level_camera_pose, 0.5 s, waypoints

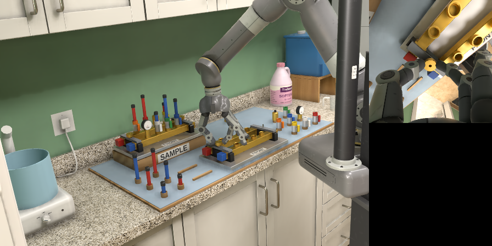R 82 523 1366, 5 100 0, 99 -5 -16, 21, tips 0 -24 175, 30 101 174, 0 21 177, -30 94 176. Camera 1502, -3 31 95, 100 9 0
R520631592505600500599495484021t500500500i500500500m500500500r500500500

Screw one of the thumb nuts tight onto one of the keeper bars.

R520631591505600500600495492027t500497500i500501500m500503500
